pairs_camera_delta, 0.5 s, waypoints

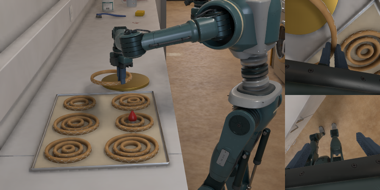R 273 -296 2001, 1 93 37, 57 -31 76, 110. L -91 -62 1847, 0 93 37, 60 29 -75, 11. Base. Camera 689, -1 -93 -37

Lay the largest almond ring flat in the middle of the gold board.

R: position x=+0 y=+0 z=+0 rotation rx=-0.1 ry=+0.0 rz=+0.0 | L: position x=+55 y=-14 z=+88 rotation rx=+0.0 ry=+0.2 rz=-0.5 grip=-2 | base forward=+0 left=+0 turn_left=+0.0
